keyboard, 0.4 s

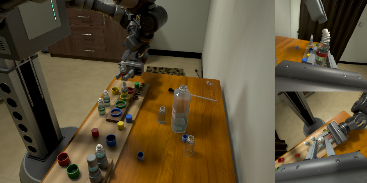R -46 337 769, -46 80 38, 64 0 77, 26. L -74 430 769, -38 0 -92, -92 0 38, 29. Base. Camera 590, -1 55 84, 100 2 0

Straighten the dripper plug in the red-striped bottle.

R> a8 f11 s1 i1 e8 j1 L> x10
